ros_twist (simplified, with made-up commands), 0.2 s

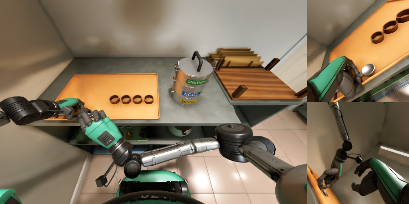R 344 222 919, 79 57 -23, 0 38 93, 26, tips 16 26 124, 24 67 125, 6 68 125, -10 40 66, -22 39 60. L 417 351 812, 0 1 -100, -100 0 0, 0, tips 17 -35 106, 19 -56 108, 6 -44 66, -10 -41 59, -21 -41 53. Base. Head 0 42. Camera 157 0 1244, 62 0 -79, 0 -100 0

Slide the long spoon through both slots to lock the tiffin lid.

right_twist: {linear: {x: 0.003, y: 0.010, z: -0.003}, angular: {x: 0.00, y: 0.00, z: 0.00}}
right_gripper: {position: 0.026}
right_thumb: {thumb_x: 0.000, thumb_y: 0.000, thumb_z: 0.000}
right_index: {index_x: 0.000, index_y: 0.000, index_z: 0.000}
right_middle: {middle_x: 0.000, middle_y: 0.000, middle_z: 0.000}
right_ring: {ring_x: 0.000, ring_y: 0.000, ring_z: 0.000}
right_little: {little_x: 0.000, little_y: 0.000, little_z: 0.000}
left_twist: {linear: {x: 0.000, y: 0.000, z: 0.029}, angular: {x: 0.00, y: 0.00, z: 0.00}}
left_gripper: {position: 0.000}
left_thumb: {thumb_x: 0.000, thumb_y: 0.000, thumb_z: 0.000}
left_index: {index_x: 0.000, index_y: 0.006, index_z: -0.003}
left_middle: {middle_x: 0.000, middle_y: -0.005, middle_z: -0.006}
left_ring: {ring_x: -0.002, ring_y: -0.004, ring_z: -0.006}
left_little: {little_x: 0.000, little_y: 0.000, little_z: 0.000}
cmd_vel: {linear: {x: 0.000, y: 0.000}, angular: {z: 0.00}}
head: {pan: 0.00, tilt: 0.00}
